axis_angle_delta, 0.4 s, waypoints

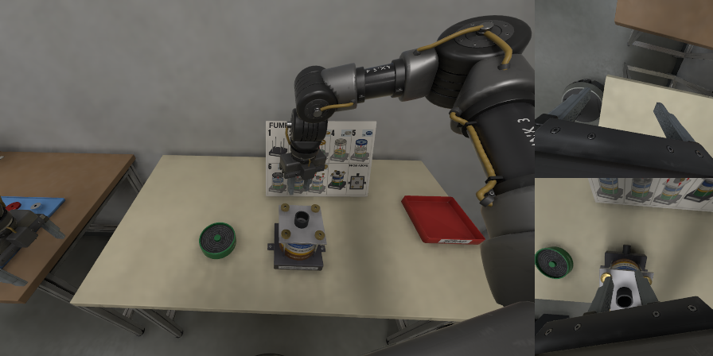R 523 -210 1066, 0 0 -100, 5 -100 0, 38. L 501 470 1013, 0 0 -100, 96 -28 0, 110. Base. Camera 130 -19 1520, 70 -17 -69, -24 -97 0

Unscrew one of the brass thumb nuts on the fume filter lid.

right position: -0.8 4.0 -1.3; rotation: 0.38 0.93 0.01 0.5
left position: 0.0 0.0 0.0
base: 0.0 0.0 0.0
